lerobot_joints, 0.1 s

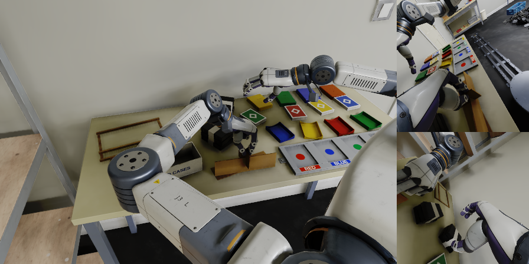R joints 25 76 -24 120 74 -31 -14, 555 -286 178, 55 9 -83, 57 68 46, 68, tips 15 5 124, 24 88 125, 7 88 125, -10 40 66, -21 39 59. L joints 82 9 -91 77 120 -63 -51, 454 -129 81, -16 -2 -99, 38 92 -8, 0, tips 16 -40 123, 24 -52 125, 8 -53 125, -10 -42 56, -22 -42 51. Torso joints 683. Base. Camera 69 378 671, 60 -49 -63, -65 -76 -3
{"right_j1.pos": 25.1, "right_j2.pos": 75.8, "right_j3.pos": -24.2, "right_j4.pos": 119.7, "right_j5.pos": 73.6, "right_j6.pos": -30.7, "right_j7.pos": -13.8, "right_grip.pos": 71, "right_thumb_x.pos": 15.3, "right_thumb_y.pos": 5.2, "right_thumb_z.pos": 124.4, "right_index_x.pos": 23.6, "right_index_y.pos": 87.9, "right_index_z.pos": 125.1, "right_middle_x.pos": 6.6, "right_middle_y.pos": 88.0, "right_middle_z.pos": 125.2, "right_ring_x.pos": -10.2, "right_ring_y.pos": 40.4, "right_ring_z.pos": 66.1, "right_little_x.pos": -21.1, "right_little_y.pos": 39.2, "right_little_z.pos": 59.5, "left_j1.pos": 82.3, "left_j2.pos": 8.6, "left_j3.pos": -91.2, "left_j4.pos": 77.4, "left_j5.pos": 120.0, "left_j6.pos": -62.9, "left_j7.pos": -51.2, "left_grip.pos": 0, "left_thumb_x.pos": 15.7, "left_thumb_y.pos": -40.4, "left_thumb_z.pos": 123.5, "left_index_x.pos": 24.3, "left_index_y.pos": -52.3, "left_index_z.pos": 125.0, "left_middle_x.pos": 7.7, "left_middle_y.pos": -52.7, "left_middle_z.pos": 124.7, "left_ring_x.pos": -9.9, "left_ring_y.pos": -41.9, "left_ring_z.pos": 56.4, "left_little_x.pos": -21.7, "left_little_y.pos": -41.7, "left_little_z.pos": 51.2, "t1.pos": 683.2, "forward.pos": 0.0, "left.pos": 0.0, "turn_left.pos": 0.0}

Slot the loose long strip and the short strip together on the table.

{"right_j1.pos": 25.1, "right_j2.pos": 75.7, "right_j3.pos": -24.2, "right_j4.pos": 119.7, "right_j5.pos": 73.5, "right_j6.pos": -30.8, "right_j7.pos": -13.8, "right_grip.pos": 70, "right_thumb_x.pos": 15.4, "right_thumb_y.pos": 5.3, "right_thumb_z.pos": 124.4, "right_index_x.pos": 23.6, "right_index_y.pos": 88.1, "right_index_z.pos": 125.1, "right_middle_x.pos": 6.6, "right_middle_y.pos": 88.2, "right_middle_z.pos": 125.2, "right_ring_x.pos": -10.2, "right_ring_y.pos": 40.4, "right_ring_z.pos": 66.3, "right_little_x.pos": -20.7, "right_little_y.pos": 39.2, "right_little_z.pos": 59.4, "left_j1.pos": 83.0, "left_j2.pos": 12.7, "left_j3.pos": -92.0, "left_j4.pos": 86.8, "left_j5.pos": 114.4, "left_j6.pos": -55.8, "left_j7.pos": -48.9, "left_grip.pos": 0, "left_thumb_x.pos": 18.6, "left_thumb_y.pos": -66.6, "left_thumb_z.pos": 111.4, "left_index_x.pos": 20.7, "left_index_y.pos": -39.8, "left_index_z.pos": 119.2, "left_middle_x.pos": 5.4, "left_middle_y.pos": -40.3, "left_middle_z.pos": 117.3, "left_ring_x.pos": -10.4, "left_ring_y.pos": -41.5, "left_ring_z.pos": 56.8, "left_little_x.pos": -21.4, "left_little_y.pos": -41.9, "left_little_z.pos": 50.9, "t1.pos": 683.1, "forward.pos": 0.0, "left.pos": 0.0, "turn_left.pos": 0.0}
